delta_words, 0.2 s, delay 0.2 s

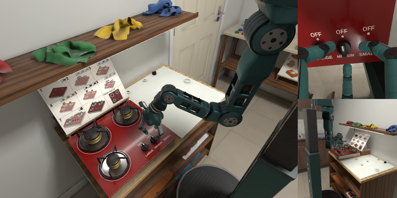R -18 703 538, -1 100 1, 99 1 11, 48, tips 0 -33 152, 28 16 152, -28 16 152. Base. Camera 834, -4 67 74, 100 6 0

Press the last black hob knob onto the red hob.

R right 12 down 4 away 92 tipaway 1 cw 14 open 1t500500500i500501500m500500500 B500500500
